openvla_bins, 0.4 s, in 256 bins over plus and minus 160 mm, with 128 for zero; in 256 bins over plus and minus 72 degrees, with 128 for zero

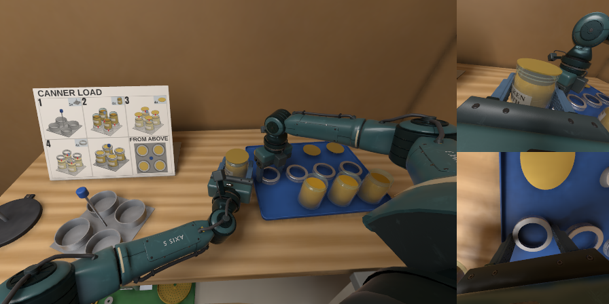R 141 78 717, 1 77 64, 89 -30 35, 73. L 27 34 621, 23 -63 74, 97 15 -17, 67. Base. Head -27 40. Camera 540, 0 -76 -65

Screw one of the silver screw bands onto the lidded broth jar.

128 118 120 128 128 128 143 128 128 128 128 128 128 133 128 128 128 128 128
